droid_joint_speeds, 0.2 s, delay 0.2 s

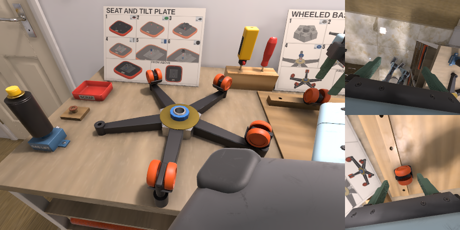R joints 102 140 -67 100 107 -90 117, 110 -701 117, 4 -6 -100, -45 89 -7, 76. L joints 160 43 -90 86 -64 114 -105, 502 265 275, 0 0 -100, 44 -90 1, 110. Torso joints 275. Base. Head -52 40. Camera 205 -67 364, 47 -60 -65, -79 -62 0

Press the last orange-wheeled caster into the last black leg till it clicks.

[0.08, -0.05, -0.31, 0.09, -0.13, 0.26, 0.05, 0.31, 0.00, 0.00, 0.00, 0.00, 0.00, 0.00, 0.00, 0.00, 0.000, 0.000, 0.000, 0.00, 0.00, 0.00]
